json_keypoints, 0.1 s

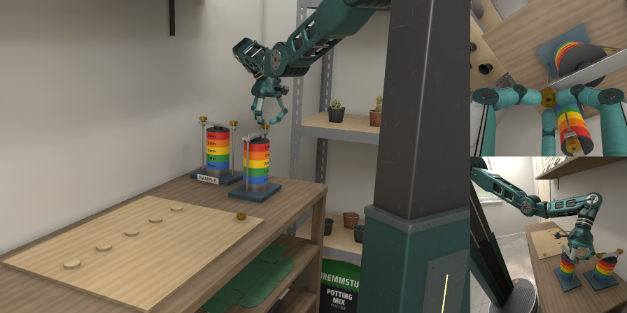R 607 -110 217, 0 0 -100, 44 90 0, 22, tips 0 -19 138, 17 10 138, -17 10 138. Base. Camera -692 769 509, 83 -49 -25, -50 -86 2
{"arm": {"points": [607.0, -110.3, 337.2, 598.1, -129.2, 217.1, 616.7, -91.1, 217.2], "thumb": [0.0, -19.5, 137.8], "index": [17.0, 9.8, 137.8], "middle": [-16.8, 9.7, 137.9]}, "base": [0.0, 0.0, 0.000]}

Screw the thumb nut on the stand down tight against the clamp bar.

{"arm": {"points": [606.6, -110.5, 339.2, 605.5, -132.0, 219.2, 608.2, -88.3, 219.3], "thumb": [0.0, -20.3, 138.4], "index": [17.6, 10.4, 138.4], "middle": [-16.7, 9.2, 137.3]}, "base": [-0.2, 0.0, 0.000]}
